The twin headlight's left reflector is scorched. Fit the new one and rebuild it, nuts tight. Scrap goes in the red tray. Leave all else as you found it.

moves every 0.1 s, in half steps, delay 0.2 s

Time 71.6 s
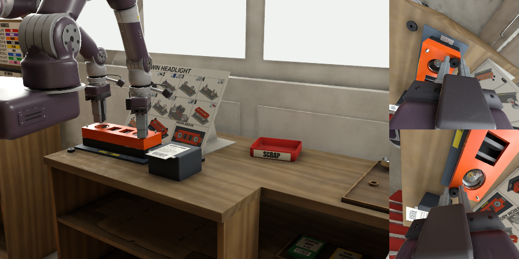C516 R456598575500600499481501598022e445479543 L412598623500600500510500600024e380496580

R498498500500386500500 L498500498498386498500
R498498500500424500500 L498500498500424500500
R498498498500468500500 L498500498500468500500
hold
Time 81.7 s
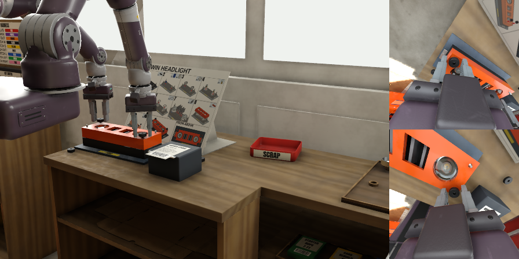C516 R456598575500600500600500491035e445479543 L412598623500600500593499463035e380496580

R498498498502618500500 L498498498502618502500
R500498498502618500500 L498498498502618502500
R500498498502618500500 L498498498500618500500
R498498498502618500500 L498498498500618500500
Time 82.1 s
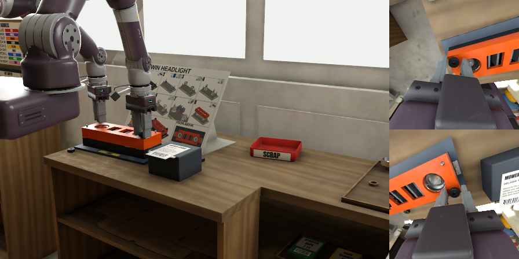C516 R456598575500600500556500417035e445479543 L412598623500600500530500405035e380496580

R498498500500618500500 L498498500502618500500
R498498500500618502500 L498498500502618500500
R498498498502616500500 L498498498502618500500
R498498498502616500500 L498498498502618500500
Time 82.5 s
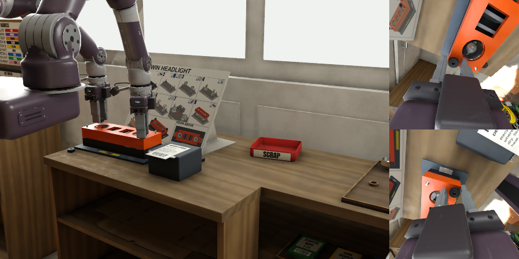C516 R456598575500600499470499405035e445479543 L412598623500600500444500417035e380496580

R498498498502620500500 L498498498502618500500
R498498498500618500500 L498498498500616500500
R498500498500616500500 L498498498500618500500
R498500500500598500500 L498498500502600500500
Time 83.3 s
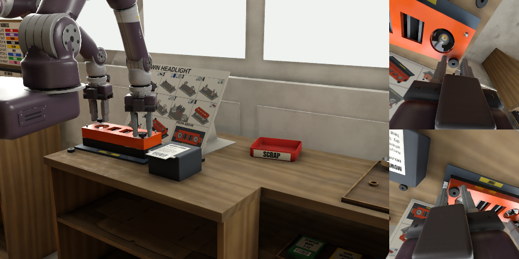C516 R456598575500600500400500509035e445479543 L412598623500600500407500537035e380496580

hold
R500498500500500500465 L500498498500500500465
hold
R498498498 L498498498
hold
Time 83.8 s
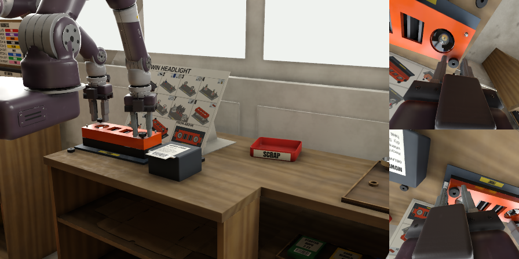C516 R456598575501600500400501509033e445479543 L412598623500600500407500536026e380496580

R498498498500480500500 L498498498500482500500
R498498498500436500500 L498498498500436500500
R498498498500400500500 L498498498500400500500
R500498498500386500500 L498498498498386500500
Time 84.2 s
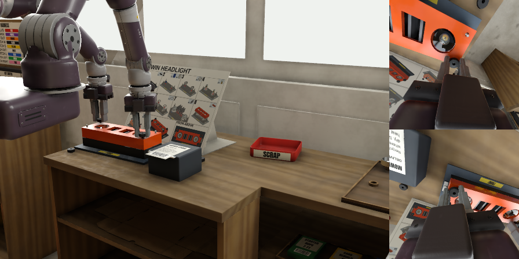C516 R456598575501600500400501496023e445479543 L412598623500600500403500524024e380496580

R500498498500384500500 L496498497498384498500
R500498498498384500500 L496498497500384498500
R500498498498384500500 L496498497500384500500
R500498498500384500500 L496498497498384500500
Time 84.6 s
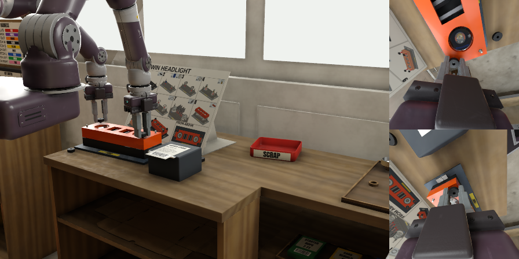C516 R456598575500600500438500422023e445479543 L412598623500600500418500443024e380496580

R502498498500382498500 L496498497498382500500
R502498498498382498500 L496498497498382500500
R502496500498384498500 L496498497500384500500
R502496500500384498500 L496498497500384500500
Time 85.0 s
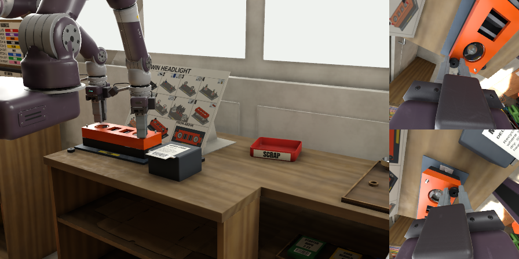C516 R456598575500600500521500402023e445479543 L413598623500600500492500400024e380496580

R502496500500384498500 L496498497498384498500
R500496500500382498500 L497498495498382498500
R500496500500384498500 L497498495498382500500
R500496500500382498500 L497498495498382500500
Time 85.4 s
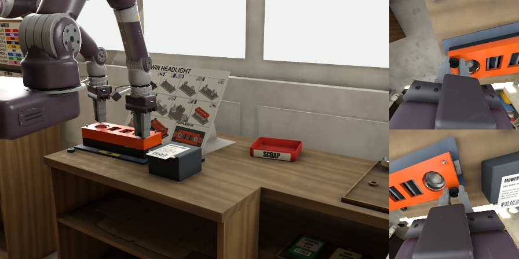C516 R456598575500600500589500454023e445479542 L412598623500600501572500430024e380496580

R500496502500382498500 L497498495498384498500
R500496502500382498500 L497498495498382498500
R500496502500382498500 L497498495498382498500
R498496502500382498500 L497498495498384498500
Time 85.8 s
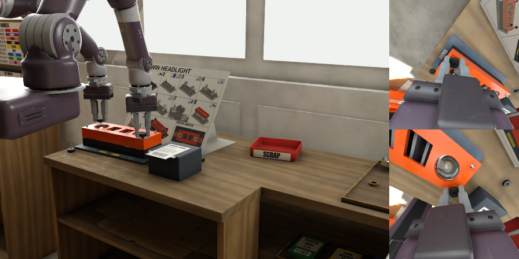C516 R456598575499600500592501540023e445479543 L412598623499600501599501512024e380496580

R498496500500382498500 L499498496498382498500
R498496500500382498500 L499498496498382498500
R498496500500384500500 L499498496500384498500
R498496500500384500500 L499498496500384498500
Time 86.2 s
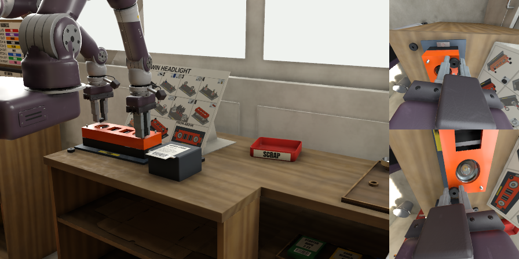C516 R456598575500600499526501596023e445479543 L412598623499600500553501585024e380496580

R498496500500384500500 L498498498500384498500
R498498498500382500500 L498498498498382498500
R498498498500402500500 L498496498500402500500
R498494498500446500500 L498492498500448500500
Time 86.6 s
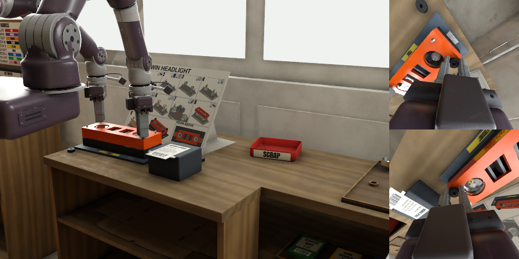C516 R456597575500600499442501582023e445479543 L412598623500600500469500595024e380496580

R498492498 L498492498500484500500
hold
hold
hold
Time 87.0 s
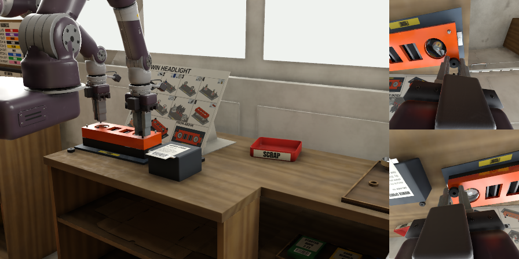C516 R456596575500600500418500557023e445478542 L412597623500600500438500578024e380495579

R498488500 L498488498
R500480498500506500500 L499476496500504500500
R508478499500528500500 L492468486500530500500
R520482504500556500500 L486468475500560500500
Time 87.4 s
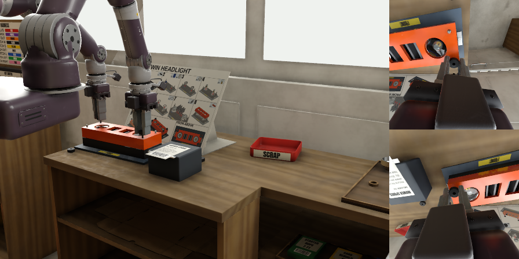C516 R456595575500600500419500558023e444477542 L412594623500600500439500579024e380493579

R533492506500578500500 L477480459500582500500
R541502508502592500500 L471494448502594500500
R541508510502596498500 L468506443502596502500
R541512508500598500500 L468514441500600502500
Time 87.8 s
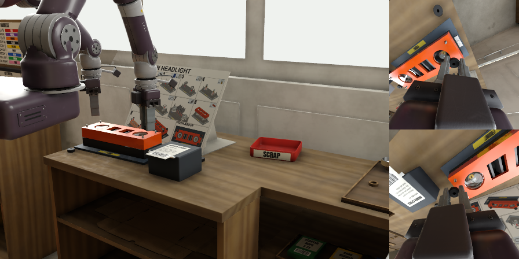C516 R463593577499600500461500592023e448477541 L408591615501600501491499600024e378484575

R543514510500598500500 L468520441500600502500
R539516509500596498500 L470524444500598500500
R539518507500596498500 L469526446500598502500
R539520507502596498500 L469528448500598502500
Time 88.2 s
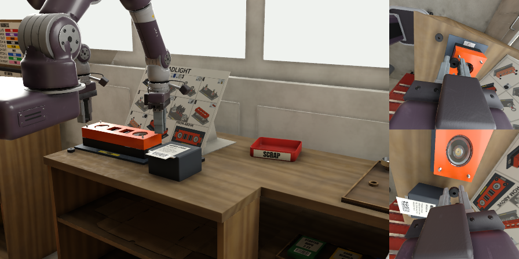C516 R472597579499600499534501594023e454483542 L401595603501600501562499578024e376480571

R537522507502596498500 L471532448500600500500
R535522508502598500500 L473536448500600500500
R533524508502596500500 L474540453500598502500
R531528506500596500500 L475544459500596502500
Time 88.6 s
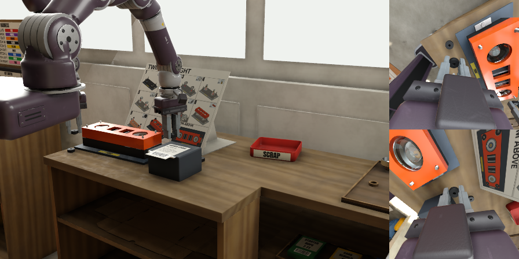C516 R481602581499600500588500547023e459489543 L395602592501600500599499514024e376481569

R530532505500598498500 L479546468500590500500
R525532507502596498500 L488542479500574500500
R518532503502586498500 L492536488500544500500
R510530500500570500500 L497530495
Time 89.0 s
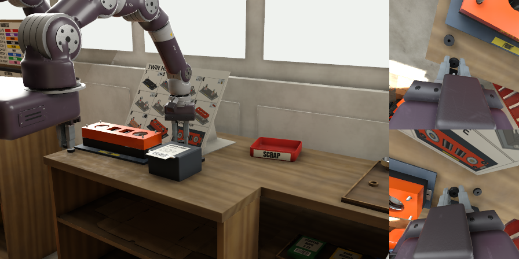C516 R487609583500600500597500476023e463498544 L391612585500600499587499451024e378488569

R504528499500540500500 L498522498
R500526500502514498500 L498516498
R498520500 L498508500
R496516497500500500500 L498504500500502500500
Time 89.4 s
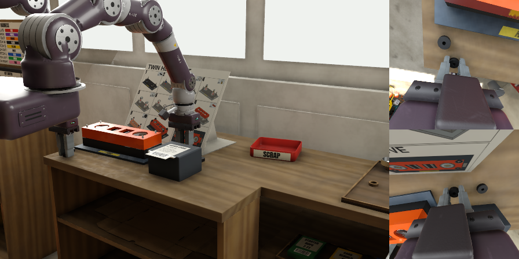C516 R489615583500600500584500446023e465504545 L391617584500600499584499445024e379492570

hold
hold
hold
L498500500
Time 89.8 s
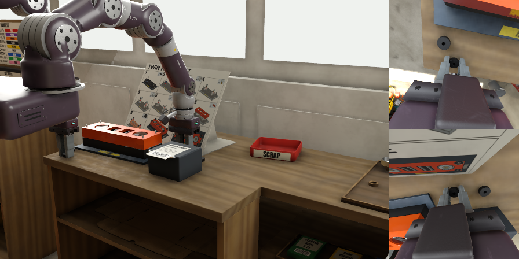C516 R489618583500600500584500445023e465507545 L391617584500600499583499445024e379492571

hold
hold
hold
L498498500
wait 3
R498500500500500500515 L498498498500500500514
hold
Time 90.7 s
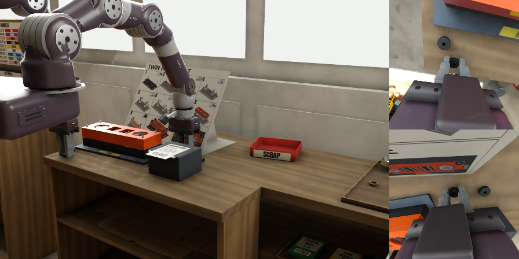C516 R489618583500600500584500445023e465507545 L391617584500600499583499445024e379492571

hold
hold
R498492498 L498496498
R496472497 L498484498
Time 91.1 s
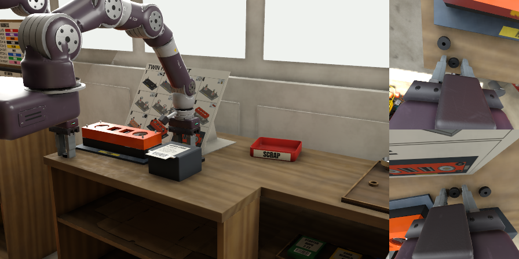C516 R489618583500600500584500445038e465507545 L391617584500600499583499445038e379492570

R491448496 L494468499
R467426492 L482442499502498498500
R441418487 L469428494
R419422485 L458434494500496500500
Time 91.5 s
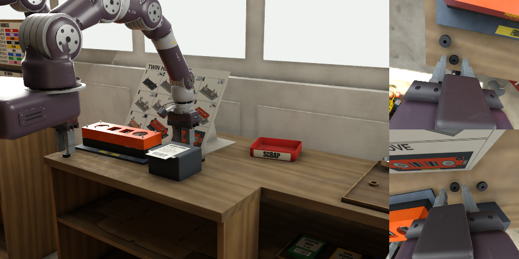C516 R486608582500600500584500445038e462497544 L390610584501600500584499445038e377485569

R409432487 L454452496
R401440498 L464470497500498502500
R399448510 L478484498
R400458522 L490492498
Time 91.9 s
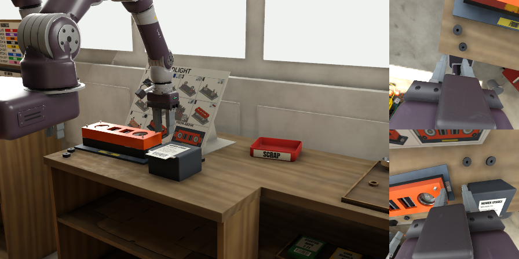C516 R468593580501600501584500445038e450480542 L382599583501600500585499447038e369475567

R400464535
R403476551
R409490563
R423512563
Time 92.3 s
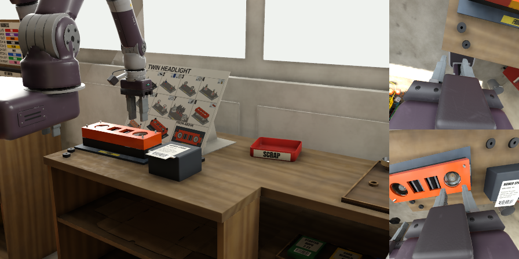C516 R447586588501600500584499445038e437475544 L380598583500600500585500447038e369474566

R441530554502500502500
R466536530
R486530510
R498516500
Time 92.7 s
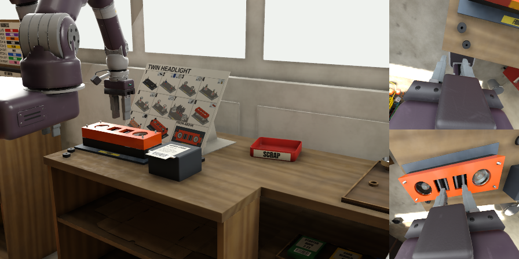C516 R434591599501600500584499445038e430483551 L380599584500600500585500447038e369474566

hold
L498498498
hold
R498502498500500500497
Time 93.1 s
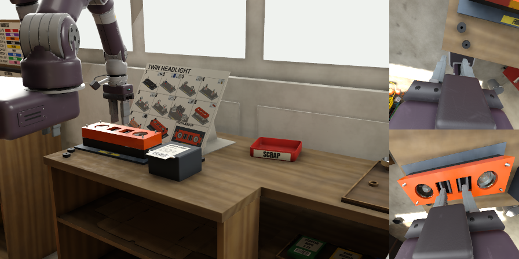C516 R434593599500600500584500445038e430485552 L380598583500600500585500447038e369474566

R498514498
R498524498
R499526496
R499524496
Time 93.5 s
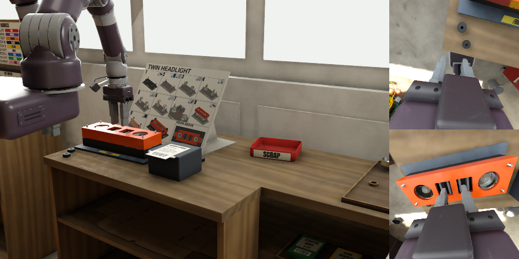C516 R434596599500600500584500445035e430487553 L380598583500600500585500447038e369474566

R500518498
R500512500
R500506498
hold
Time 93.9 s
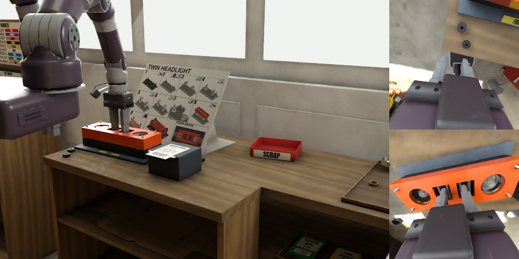C516 R434601599500600500584500445035e430490554 L380598583500600500585500447038e369474566

hold
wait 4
R501498496
hold
hold
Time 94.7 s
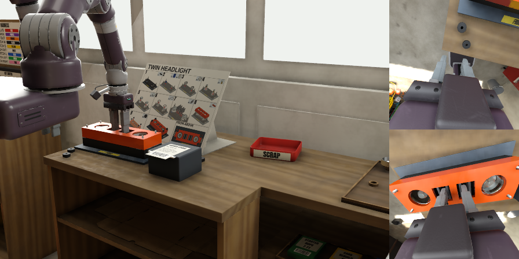C516 R434601599500600500584500445035e430490554 L380598583500600500585500447038e369474566

R498498498500500500465 L500498498500500500530
hold
hold
R500498498
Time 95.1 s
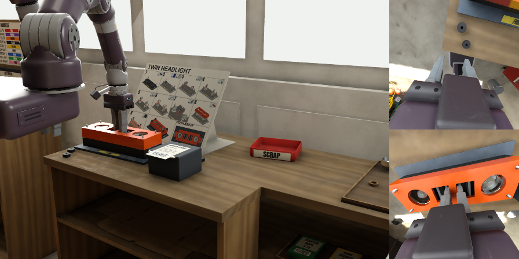C516 R434601599500600500584500445016e430490554 L380598583500600500585500447068e369474566

hold
R500492498
R500482498
R500462498
R500438498
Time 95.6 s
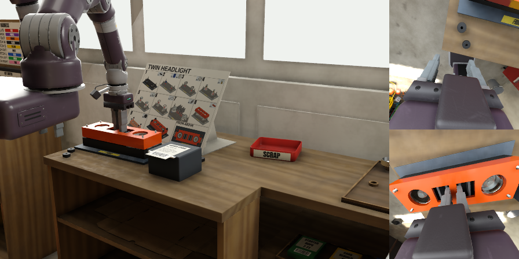C516 R434600599500600500584500445016e430489553 L380598584500600500585500447068e369474566

R505420493500506500500
R515412484500516500500
R538420470500524500500 L507496505
R562438450498530500500 L521490516
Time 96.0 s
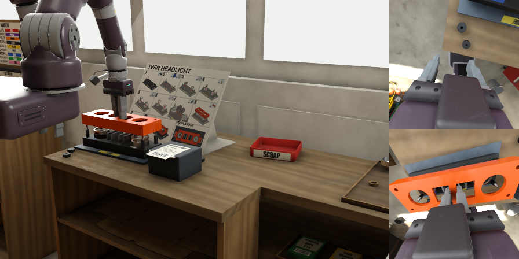C516 R435587598500600501582500442016e430481550 L380598583500600500585500447068e369474566

R578456439498534500500 L544484528
R588472433498534500500 L563478544
R590484431498534500500 L573474554
R588490429500534500500 L575476557
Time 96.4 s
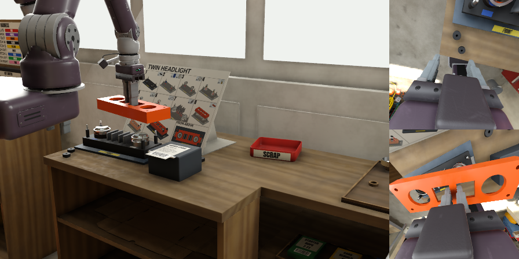C516 R451574586500600500564500423016e439467539 L389596590500600500585500447068e372474567

R588496429500534500500 L575478557
R589502427498534500500 L577480559
R588506429498534498500 L571488554
R588510429498534498500 L562498548
